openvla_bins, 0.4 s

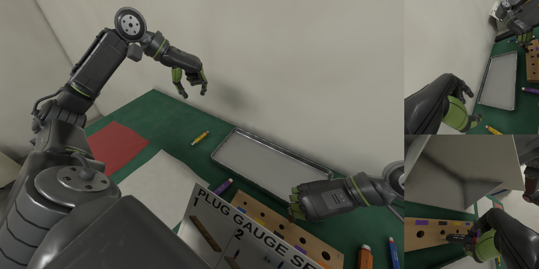R 249 196 438, -11 42 90, -95 21 -22, 7, tips 14 30 124, 16 60 125, 7 45 63, -10 43 56, -22 42 51. L -25 -127 503, 18 67 72, -98 16 9, 22, tips 15 -21 124, 15 -73 125, 6 -44 74, -10 -40 66, -22 -39 60. Base. Camera 581, 0 -69 -73

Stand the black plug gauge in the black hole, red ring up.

123 129 129 129 126 127 0 128 128 128 128 128 128 128 128 128 128 128 128 128 128 128 128 128 128 128 128 128 59 128 128 128 128 128 128 128 128 128 128 128 128 128 128 128 128 128 128
